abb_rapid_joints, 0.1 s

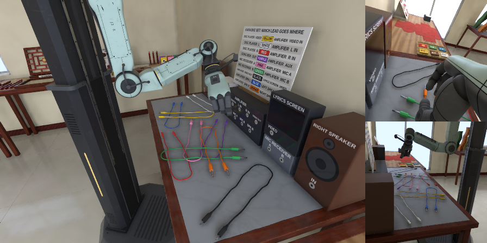R joints -26 -5 116 -43 -106 104, 477 32 982, 30 2 -95, 7 -100 0, 11, tips 22 35 128, 24 78 130, 8 52 90, -13 48 80. Torso joints 803. Base. Camera 462 -630 1310, -23 84 -49, 97 22 -6
MoveAbsJ [-26.4,-5.0,116.0,-42.6,-106.3,103.8], vmax, fine, tool0;
g_MoveTo 10.7;
Set_thumb [22.5,35.4,128.4];
Set_index [23.8,77.9,130.1];
Set_middle [7.8,52.5,89.8];
Set_ring [-13.2,48.4,80.2];
Set_torso [802.7];
Set_base [0.0,0.0,0.0];

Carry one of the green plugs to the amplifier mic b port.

MoveAbsJ [-26.4,-5.2,115.2,-42.3,-105.5,104.5], vmax, fine, tool0;
g_MoveTo 10.8;
Set_thumb [22.2,36.0,127.7];
Set_index [23.8,78.0,130.1];
Set_middle [7.8,52.5,89.9];
Set_ring [-13.2,48.4,80.3];
